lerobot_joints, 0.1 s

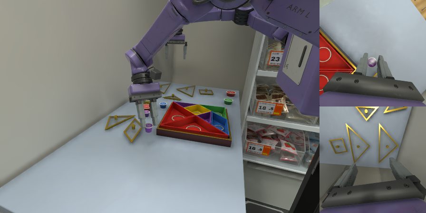R joints 121 38 45 59 92 101 -128, 621 -380 201, 0 0 -100, 96 27 0, 94. L joints 120 7 26 75 -13 -97 14, 524 224 81, -32 36 -88, 74 68 1, 29. Torso joints 727. Base. Camera 320 675 355, 32 -86 -40, -93 -36 1
{"right_j1.pos": 121.3, "right_j2.pos": 38.0, "right_j3.pos": 45.1, "right_j4.pos": 58.6, "right_j5.pos": 91.9, "right_j6.pos": 101.2, "right_j7.pos": -127.8, "right_grip.pos": 100, "left_j1.pos": 120.0, "left_j2.pos": 7.4, "left_j3.pos": 25.8, "left_j4.pos": 74.8, "left_j5.pos": -12.7, "left_j6.pos": -96.9, "left_j7.pos": 14.3, "left_grip.pos": 31, "t1.pos": 726.9, "forward.pos": 0.0, "left.pos": 0.0, "turn_left.pos": 0.0}

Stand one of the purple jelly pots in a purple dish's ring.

{"right_j1.pos": 121.3, "right_j2.pos": 37.9, "right_j3.pos": 45.1, "right_j4.pos": 58.4, "right_j5.pos": 92.0, "right_j6.pos": 101.2, "right_j7.pos": -127.9, "right_grip.pos": 100, "left_j1.pos": 125.3, "left_j2.pos": 4.1, "left_j3.pos": 26.3, "left_j4.pos": 80.7, "left_j5.pos": -1.2, "left_j6.pos": -97.8, "left_j7.pos": 28.6, "left_grip.pos": 29, "t1.pos": 726.7, "forward.pos": -0.1, "left.pos": 0.0, "turn_left.pos": 0.0}
